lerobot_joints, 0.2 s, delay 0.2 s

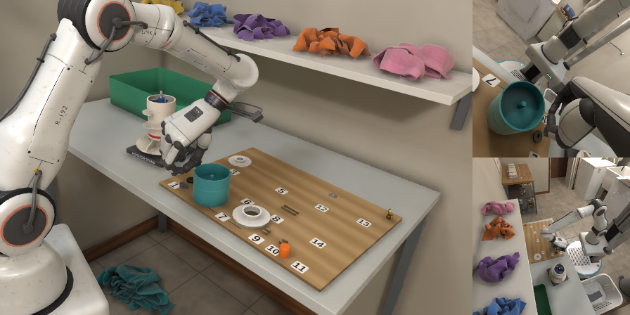R joints -14 26 92 -29 124 138, 474 157 53, -4 21 -98, -99 -12 2, 0, tips 24 57 155, 27 76 157, 9 62 104, -14 57 93, -30 56 84. Torso joints 373. Base. Camera 19 -666 572, 54 71 -44, 82 -57 8
{"j1.pos": -14.1, "j2.pos": 25.9, "j3.pos": 91.5, "j4.pos": -28.8, "j5.pos": 124.0, "j6.pos": 137.8, "grip.pos": 0, "thumb_x.pos": 24.3, "thumb_y.pos": 57.4, "thumb_z.pos": 154.6, "index_x.pos": 26.6, "index_y.pos": 75.8, "index_z.pos": 156.6, "middle_x.pos": 8.6, "middle_y.pos": 61.5, "middle_z.pos": 103.6, "ring_x.pos": -14.5, "ring_y.pos": 57.2, "ring_z.pos": 92.8, "little_x.pos": -30.3, "little_y.pos": 55.8, "little_z.pos": 83.6, "t1.pos": 373.2, "forward.pos": 0.0, "left.pos": 0.0, "turn_left.pos": 0.0}

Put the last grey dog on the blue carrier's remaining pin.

{"j1.pos": -16.3, "j2.pos": 27.0, "j3.pos": 89.6, "j4.pos": -31.8, "j5.pos": 125.1, "j6.pos": 143.3, "grip.pos": 0, "thumb_x.pos": 24.6, "thumb_y.pos": 52.5, "thumb_z.pos": 153.6, "index_x.pos": 26.0, "index_y.pos": 80.4, "index_z.pos": 155.7, "middle_x.pos": 8.8, "middle_y.pos": 61.5, "middle_z.pos": 102.2, "ring_x.pos": -14.4, "ring_y.pos": 57.0, "ring_z.pos": 91.8, "little_x.pos": -29.8, "little_y.pos": 55.6, "little_z.pos": 82.5, "t1.pos": 373.2, "forward.pos": 0.1, "left.pos": 0.0, "turn_left.pos": 0.0}
